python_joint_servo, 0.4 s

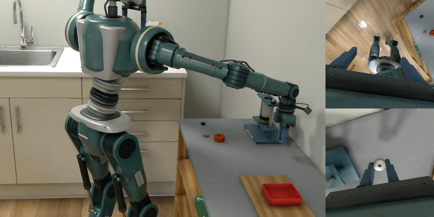R joints 66 70 -85 61 -89 71 -149, 437 -588 892, 0 -1 -100, -65 -76 1, 28. L joints 131 41 -82 122 -45 100 -92, 259 126 1270, 0 0 -100, 0 -100 0, 110. Torso joints 472. Base. Camera -1093 -1340 1626, 68 64 -36, 69 -72 4
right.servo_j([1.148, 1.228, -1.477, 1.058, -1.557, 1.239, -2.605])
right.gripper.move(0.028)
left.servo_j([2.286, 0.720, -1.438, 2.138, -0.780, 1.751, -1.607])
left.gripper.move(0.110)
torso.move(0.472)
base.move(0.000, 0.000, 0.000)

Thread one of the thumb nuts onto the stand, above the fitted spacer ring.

right.servo_j([1.315, 1.243, -1.413, 1.182, -1.622, 1.467, -2.710])
right.gripper.move(0.000)
